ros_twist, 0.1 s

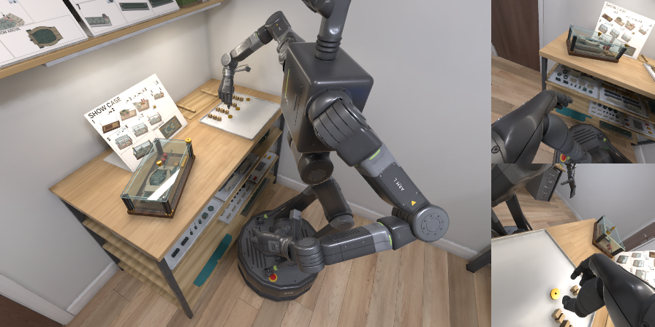R 250 -513 94, 1 4 -100, 25 97 4, 22, tips 15 21 124, 15 72 126, 6 44 75, -10 40 66, -21 39 60. L 153 257 55, -21 -72 -66, -97 9 21, 96, tips 15 12 123, 21 -106 124, 4 -106 125, -13 -107 122, -28 -104 102. Base. Camera 286 685 804, -8 -71 -70, -99 10 1

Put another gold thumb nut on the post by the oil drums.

right_twist: {linear: {x: -0.001, y: -0.002, z: -0.116}, angular: {x: 0.00, y: 0.00, z: 0.00}}
right_gripper: {position: 0.022}
right_thumb: {thumb_x: 0.000, thumb_y: 0.000, thumb_z: 0.000}
right_index: {index_x: 0.000, index_y: 0.000, index_z: 0.000}
right_middle: {middle_x: 0.000, middle_y: 0.000, middle_z: 0.000}
right_ring: {ring_x: 0.000, ring_y: 0.000, ring_z: 0.000}
right_little: {little_x: 0.000, little_y: 0.000, little_z: 0.000}
left_twist: {linear: {x: 0.000, y: 0.000, z: 0.000}, angular: {x: 0.00, y: 0.00, z: 0.00}}
left_gripper: {position: 0.096}
left_thumb: {thumb_x: 0.000, thumb_y: 0.000, thumb_z: 0.000}
left_index: {index_x: 0.000, index_y: 0.000, index_z: 0.000}
left_middle: {middle_x: 0.000, middle_y: 0.000, middle_z: 0.000}
left_ring: {ring_x: 0.000, ring_y: 0.000, ring_z: 0.000}
left_little: {little_x: 0.000, little_y: 0.000, little_z: 0.000}
cmd_vel: {linear: {x: 0.000, y: 0.000}, angular: {z: 0.00}}
